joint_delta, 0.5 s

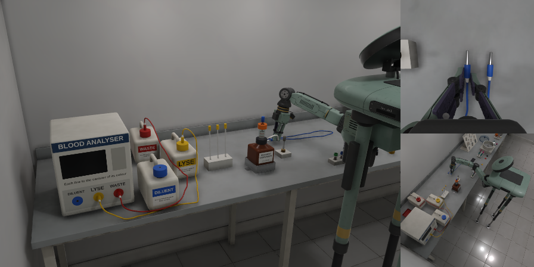R joints 44 85 -73 75 90 -99 -59, 831 -39 839, 0 20 -98, 100 -1 0, 12. Torso joints 596. Base. Camera -679 1014 1565, 86 -34 -37, -37 -93 0

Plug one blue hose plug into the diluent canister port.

R475573581512534516505488 B500500500
